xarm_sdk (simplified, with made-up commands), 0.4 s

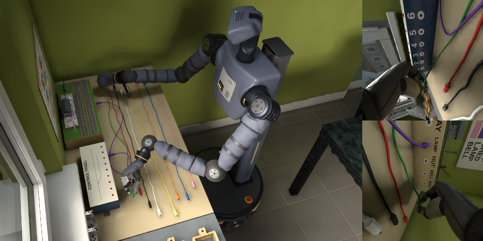R 591 -516 50, 9 -81 -58, 100 9 3, 1, tips 15 35 125, 16 57 126, 6 44 63, -10 41 57, -22 41 52. L 641 209 55, 12 80 -59, -99 14 -1, 0, tips 14 -36 124, 16 -58 125, 7 -44 65, -10 -41 58, -21 -40 52. Base. Camera 798 962 1413, -29 -59 -76, -92 38 5
right.set_servo_cartesian([590.9, -515.8, 50.0, 176.8, 54.6, 92.5])
right.set_gripper_position(7)
right.move_thumb(14.5, 34.8, 124.9)
right.move_index(16.2, 56.9, 126.2)
right.move_middle(6.5, 44.4, 63.3)
right.move_ring(-10.1, 41.4, 57.0)
right.move_little(-21.7, 41.1, 51.7)
left.set_servo_cartesian([641.2, 209.4, 55.2, -179.0, 53.9, -97.5])
left.set_gripper_position(2)
left.move_thumb(13.9, -35.7, 124.0)
left.move_index(15.8, -57.9, 125.5)
left.move_middle(6.6, -43.9, 65.1)
left.move_ring(-9.6, -40.9, 57.8)
left.move_little(-21.2, -40.2, 52.4)
base.move(0.0, 0.0, 0.0)

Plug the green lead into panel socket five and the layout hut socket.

right.set_servo_cartesian([595.9, -487.5, 98.3, 187.0, 49.1, 112.4])
right.set_gripper_position(0)
right.move_thumb(15.6, 46.4, 121.3)
right.move_index(17.9, 45.8, 122.4)
right.move_middle(6.5, 44.8, 64.1)
right.move_ring(-10.6, 42.3, 56.5)
right.move_little(-21.1, 40.5, 52.1)
left.set_servo_cartesian([642.0, 187.1, 88.4, -191.7, 49.8, -120.6])
left.set_gripper_position(0)
left.move_thumb(14.9, -43.0, 122.1)
left.move_index(16.5, -51.0, 123.5)
left.move_middle(6.5, -44.3, 64.4)
left.move_ring(-9.8, -42.1, 57.6)
left.move_little(-21.1, -41.2, 52.1)
